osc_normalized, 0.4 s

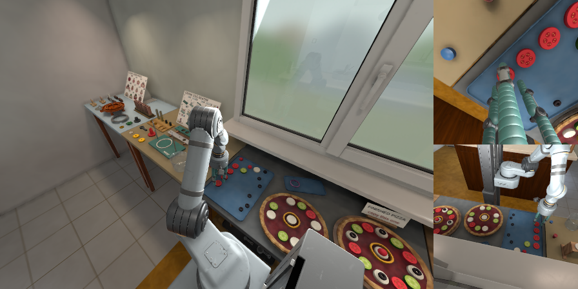R 362 -336 42, 0 1 -100, 1 -100 -1, 48. Base. Camera -3 104 760, 51 -59 -63, -76 -65 0

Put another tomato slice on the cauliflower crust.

[0.005, -0.001, -0.027, 0.000, 0.000, 0.000, 0.25, 0.000, 0.000, 0.000]
